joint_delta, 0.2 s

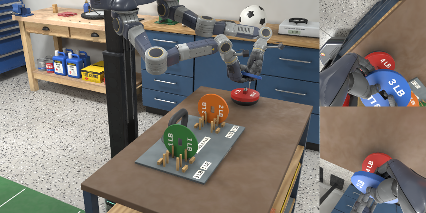R joints 27 70 -76 73 78 -64 147, 620 -2 147, 34 88 -32, 0 -34 -94, 3, tips 16 37 124, 21 59 127, 4 51 124, -12 58 122, -28 56 109. L joints -20 81 93 44 -53 -101 63, 618 60 122, -7 -96 -26, 2 -26 96, 20, tips 15 -28 125, 21 -63 126, 4 -62 125, -12 -63 122, -28 -64 109. Torso joints 622. Base. Camera 1057 -1612 729, -45 79 -41, 87 49 -2

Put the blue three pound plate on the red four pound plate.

R502501502503503498501497t507531485i498473487m500493496r500494498l501498500 L498500500504500499498484t500499500i500499500m500505500r500504500l500505500 B500500500
